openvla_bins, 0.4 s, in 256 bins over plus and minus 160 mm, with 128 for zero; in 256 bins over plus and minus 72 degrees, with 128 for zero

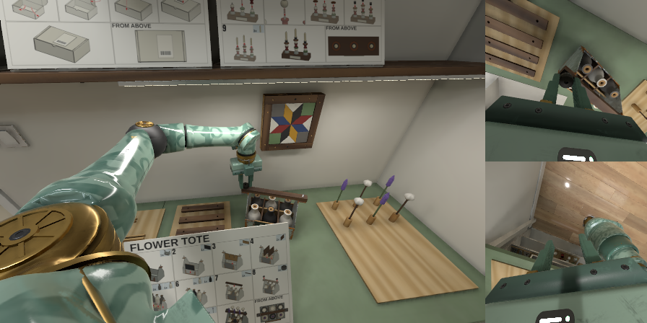R 517 459 77, 2 83 55, -73 39 -56, 48. L 12 91 682, -1 83 56, 96 -15 23, 26. Base. Head 42 34. Camera 1465, 0 -83 -56

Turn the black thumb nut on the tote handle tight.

128 128 128 128 128 128 113 128 128 128 128 147 141 94 128 128 128 128 128
